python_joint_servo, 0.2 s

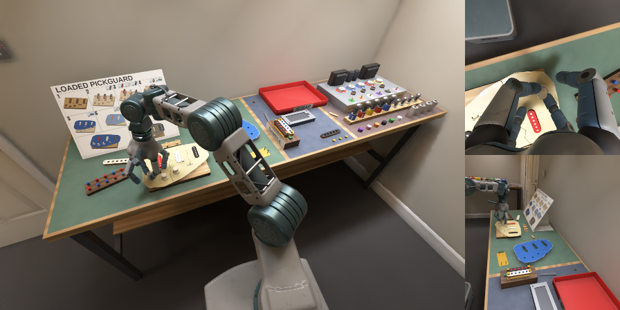R joints 6 -43 40 68 -34 70 32, 537 338 60, -13 15 -98, 79 61 -1, 11, tips 0 -16 157, 47 0 158, 0 14 156, -61 0 157. Torso joints 474. Base. Head -13 47. Camera 18 145 646, 67 -16 -73, -23 -97 0
arm.servo_j([0.105, -0.758, 0.690, 1.186, -0.600, 1.217, 0.566])
arm.gripper.move(0.011)
arm.move_thumb(0.000, -0.016, 0.157)
arm.move_index(0.047, 0.000, 0.158)
arm.move_middle(0.000, 0.014, 0.156)
arm.move_ring(-0.061, 0.000, 0.157)
torso.move(0.474)
base.move(0.000, 0.000, 0.000)
head.move(-0.230, 0.813)

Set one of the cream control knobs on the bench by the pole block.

arm.servo_j([0.053, -0.703, 0.665, 1.164, -0.640, 1.264, 0.606])
arm.gripper.move(0.000)
arm.move_thumb(0.000, 0.008, 0.142)
arm.move_index(0.048, 0.000, 0.158)
arm.move_middle(0.000, -0.022, 0.128)
